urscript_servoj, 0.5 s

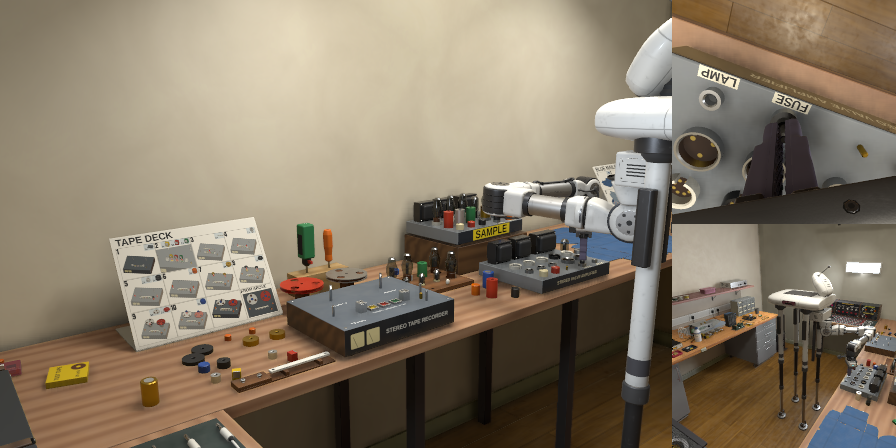R joints -20 93 89 122 -93 -89 46, 548 -271 84, 0 -1 -100, -53 85 -1, 5. Torso joints 608. Base. Camera -560 1444 610, 81 -55 -21, -57 -82 -3
servoj([-0.3507, 1.6210, 1.5477, 2.1334, -1.6255, -1.5549, 0.7964])
rq_move(244)
set_torso([0.608])
set_base([0.000, 0.000, 0.0000])

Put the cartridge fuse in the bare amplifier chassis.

servoj([-0.3523, 1.6172, 1.5524, 2.1337, -1.6194, -1.5522, 0.7980])
rq_move(214)
set_base([0.000, 0.000, 0.0001])
